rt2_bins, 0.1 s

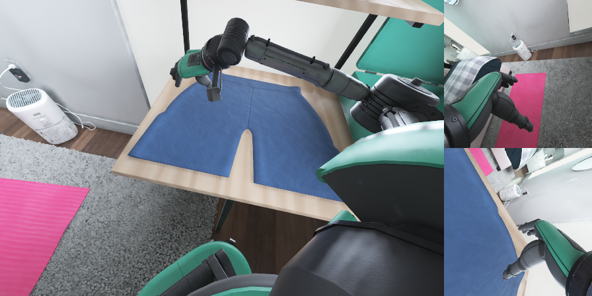R 559 -303 90, 35 -33 -87, 69 72 1, 96, tips 15 -12 123, 21 106 124, 4 106 125, -13 107 122, -28 104 102. L 367 456 134, 0 1 -100, -100 0 0, 96, tips 15 12 123, 21 -106 124, 4 -106 125, -13 -107 122, -28 -104 102. Base. Head -34 42. Camera 148 -98 417, 44 -38 -82, -54 -84 9

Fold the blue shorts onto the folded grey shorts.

0 128 128 128 128 128 128 0 128 128 128 128 128 128 128 128 128 128 128 128 128 128 128 128 127 128 128 128 127 0 128 128 128 128 128 128 128 128 128 128 128 128 128 128 128 128 128 128 128 128
